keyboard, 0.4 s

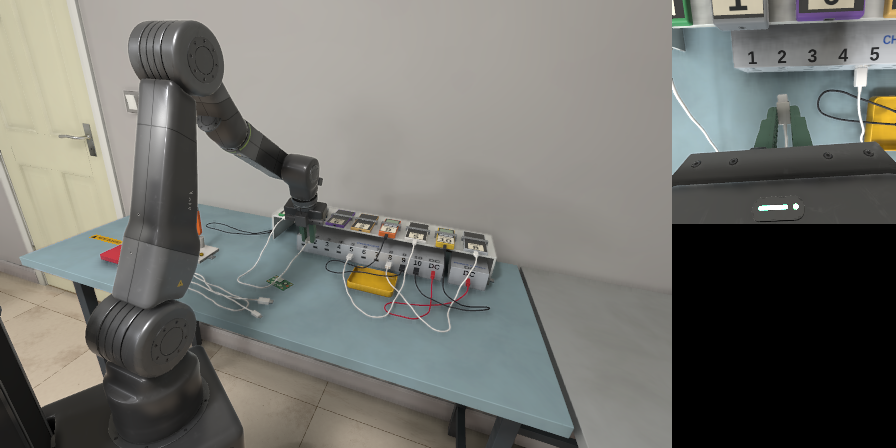R -58 416 853, 7 96 28, 96 1 -27, 15. Base. Camera 505, 2 40 92, 100 -5 0

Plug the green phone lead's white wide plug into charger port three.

> d35 f43 w4 e3 x7
